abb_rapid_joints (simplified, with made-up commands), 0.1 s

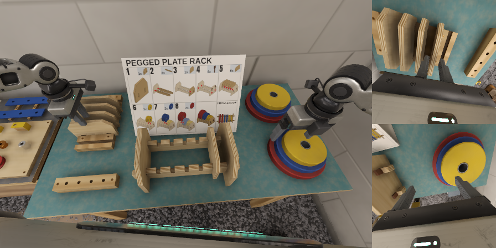R joints 54 66 -70 112 72 -82 36, 383 -301 158, 0 0 -100, 15 -99 0, 100. L joints 76 67 -101 92 83 -67 -55, 422 388 127, 0 0 -100, -99 -15 0, 25. Torso joints 473. Base. Head 4 56. Camera 111 5 593, 56 4 -83, 7 -100 0
T_ROB_R: MoveAbsJ [53.8,66.0,-70.2,111.7,71.7,-82.5,35.9], v10, fine, tool0;
T_ROB_R: g_MoveTo 100.3;
T_ROB_L: MoveAbsJ [76.4,67.5,-101.1,92.5,83.3,-66.5,-54.6], v10, fine, tool0;
T_ROB_L: g_MoveTo 24.6;
Set_torso [472.6];
Set_base [0.0,0.0,0.0];
Set_head [4.0,56.1];

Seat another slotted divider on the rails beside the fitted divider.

T_ROB_R: MoveAbsJ [53.8,65.9,-70.2,111.6,71.7,-82.5,35.9], v10, fine, tool0;
T_ROB_L: MoveAbsJ [74.9,66.6,-101.4,91.1,82.9,-64.9,-54.8], v60, fine, tool0;
Set_base [-0.1,0.0,0.0];
Set_head [3.9,56.0];
